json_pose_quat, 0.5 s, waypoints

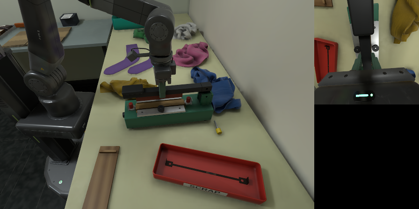R 553 -74 138, 0 0 -100, -20 98 0, 26. Base. Camera 597 -527 529, -10 70 -71, 99 10 -4
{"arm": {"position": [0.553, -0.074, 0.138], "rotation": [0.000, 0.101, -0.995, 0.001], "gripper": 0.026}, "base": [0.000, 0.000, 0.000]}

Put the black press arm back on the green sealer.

{"arm": {"position": [0.552, -0.074, 0.129], "rotation": [0.001, 0.101, -0.995, 0.002], "gripper": 0.000}}
